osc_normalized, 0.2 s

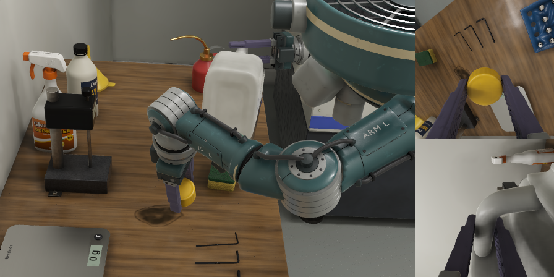R 273 -408 1203, 98 21 1, -2 16 -99, 24. L 380 86 1183, -8 -36 -93, 33 87 -37, 46. Camera 384 971 1905, -4 -82 -57, -100 1 6

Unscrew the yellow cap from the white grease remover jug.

[0.000, 0.000, 0.000, 0.000, 0.000, 0.000, 1.00, 0.000, 0.000, 0.000, 0.000, 0.000, 0.000, 0.08]
